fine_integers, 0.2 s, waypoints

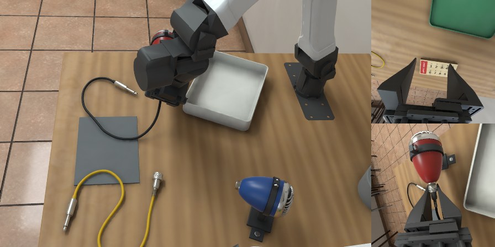R 413 -295 75, 26 -53 -81, -92 12 -37, 18. L 398 293 112, -2 -2 -100, -1 100 -2, 75. Camera 493 394 663, -14 -66 -74, -99 11 9
41328,-29524,7501,17758,-22507,9098,1806,39757,29349,11243,229,-31241,382,7500

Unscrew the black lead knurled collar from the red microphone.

41231,-29495,7481,17799,-20901,5276,1435,39758,29345,11235,225,-31239,377,7500
